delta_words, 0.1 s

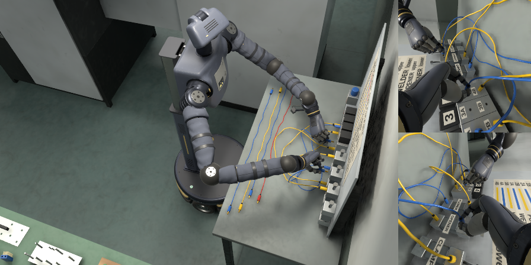R 369 1532 822, 67 70 -26, 37 0 93, 3, tips 15 34 124, 16 58 125, 7 45 63, -10 43 56, -22 42 51. L 440 1582 1004, 67 69 -25, 35 0 94, 2, tips 16 -35 124, 16 -58 126, 7 -45 63, -10 -43 56, -22 -42 51. Base. Camera 1689, -9 82 56, 99 11 0

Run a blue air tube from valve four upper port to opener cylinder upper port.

R right 1 down 1 near 2 tipaway 0 close 3t501506498i501494498m500500502r500500501l501499501 L right 1 down 2 tipaway 0 close 2t501493498i501506498m500501501r500500501l500500501 B500500500
